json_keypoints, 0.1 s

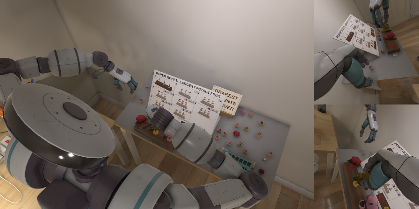R 476 49 153, 3 2 -100, 71 71 4, 30, tips 21 33 154, 34 82 155, 9 83 154. L 606 324 140, 0 0 -100, -30 95 0, 50, tips 21 -23 153, 34 -94 154, 9 -93 155. Base. Camera -5 -331 1200, 46 33 -82, 49 -87 -8
{"right": {"points": [472.6, 46.5, 272.6, 458.1, 31.9, 151.8, 493.2, 67.0, 153.5], "thumb": [21.1, 32.8, 153.5], "index": [33.8, 82.4, 154.9], "middle": [8.8, 83.3, 154.3]}, "left": {"points": [605.8, 324.0, 259.8, 595.2, 357.4, 139.7, 616.7, 290.4, 139.9], "thumb": [21.4, -22.7, 153.0], "index": [33.5, -93.6, 154.3], "middle": [9.2, -93.4, 154.7]}, "base": [0.0, 0.0, 0.000]}

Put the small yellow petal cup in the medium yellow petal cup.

{"right": {"points": [471.5, 47.1, 267.3, 457.3, 33.9, 146.5, 492.0, 65.9, 148.2], "thumb": [21.1, 34.4, 153.7], "index": [33.7, 81.7, 154.8], "middle": [8.8, 82.2, 154.8]}, "left": {"points": [605.8, 324.0, 259.7, 595.3, 357.3, 139.7, 616.6, 290.5, 139.8], "thumb": [21.6, -22.0, 153.1], "middle": [9.1, -93.7, 154.6]}}
